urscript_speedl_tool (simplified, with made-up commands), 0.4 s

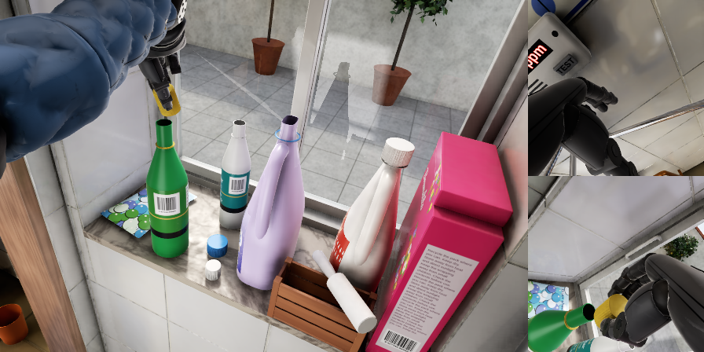R -147 244 577, 14 96 25, -40 -17 90, 28, tips 17 25 123, 25 68 125, 6 69 124, -14 42 56. L -751 153 879, 0 100 0, -40 0 -92, 96, tips 17 13 122, 29 -106 123, 6 -107 125, -18 -107 121. Camera 630, 6 56 82, 99 -11 0

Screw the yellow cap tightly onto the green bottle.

right: speedl(in_tool([0.010, 0.022, 0.027, 0.07, 0.41, 0.13]), a=5)
right: rq_move(220)
right: set_thumb([0.000, 0.000, 0.000])
right: set_index([0.000, 0.000, 0.000])
right: set_middle([0.000, 0.000, 0.000])
right: set_ring([0.000, 0.000, 0.000])
left: speedl(in_tool([-0.001, 0.000, 0.000, 0.00, 0.00, 0.00]), a=5)
left: rq_move(0)
left: set_thumb([0.000, 0.000, 0.000])
left: set_index([0.000, 0.000, 0.000])
left: set_middle([0.000, 0.000, 0.000])
left: set_ring([0.000, 0.000, 0.000])
